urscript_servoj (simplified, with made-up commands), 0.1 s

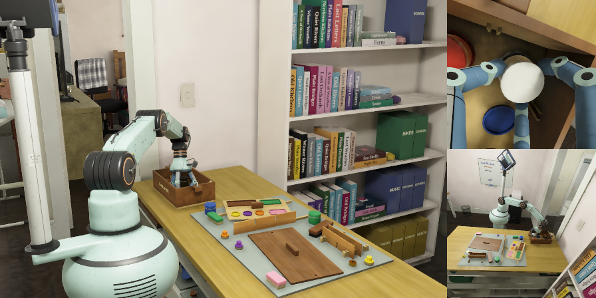R joints 37 71 42 -4 83 -119, 450 -391 853, -36 12 -93, 14 99 7, 42, tips 0 -29 146, 25 14 146, -26 15 146. Torso joints 304. Base. Camera -1311 254 1586, 87 -42 -28, -43 -90 -1
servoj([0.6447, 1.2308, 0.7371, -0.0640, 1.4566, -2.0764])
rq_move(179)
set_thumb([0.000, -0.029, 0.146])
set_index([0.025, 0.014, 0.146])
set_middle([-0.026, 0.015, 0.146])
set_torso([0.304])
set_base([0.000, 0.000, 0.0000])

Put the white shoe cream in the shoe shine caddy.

servoj([0.6443, 1.2363, 0.7344, -0.0640, 1.4535, -2.0756])
rq_move(205)
set_thumb([0.000, -0.017, 0.142])
set_index([0.010, 0.005, 0.139])
set_middle([-0.009, 0.007, 0.139])
